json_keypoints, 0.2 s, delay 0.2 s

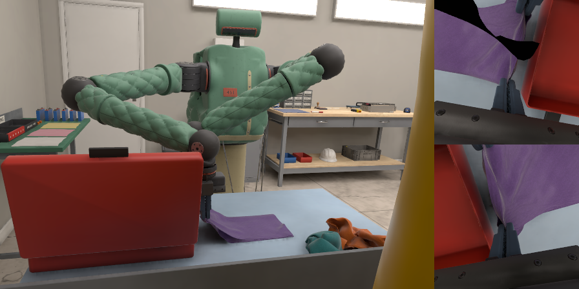R 761 -271 90, 0 5 -100, 1 100 5, 2. L 632 -270 90, 24 4 -97, -2 -100 -5, 3. Base. Camera 1623 -450 504, -95 23 -22, 22 97 4
{"right": {"points": [761.1, -277.3, 209.5, 760.6, -282.6, 89.1, 760.9, -260.2, 90.2]}, "left": {"points": [603.3, -275.2, 206.9, 631.4, -281.2, 89.9, 631.8, -258.6, 91.0]}, "base": [0.0, 0.0, 0.000]}

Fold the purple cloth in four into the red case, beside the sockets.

{"right": {"points": [761.6, -296.7, 232.4, 766.7, -301.2, 112.2, 767.0, -280.3, 113.2]}, "left": {"points": [604.8, -295.1, 228.9, 636.6, -299.5, 112.8, 636.9, -278.8, 113.9]}}
